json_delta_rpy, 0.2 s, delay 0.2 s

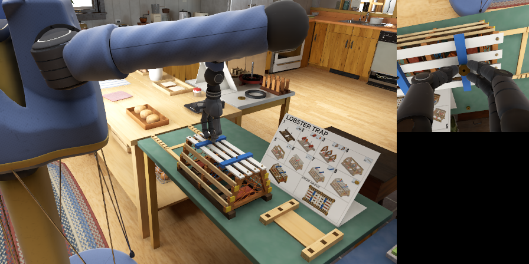R 597 -99 980, 1 3 -100, 3 100 3, 17, tips 0 -20 176, 15 18 177, -15 19 177. Camera 96 -1127 1575, 35 82 -45, 92 -39 1

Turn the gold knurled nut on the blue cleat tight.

{"arm": {"position": {"x": -0.6, "y": 0.5, "z": -0.5}, "rotation": {"roll": 0.0, "pitch": 0.1, "yaw": -19.6}, "grip": 0.01}}
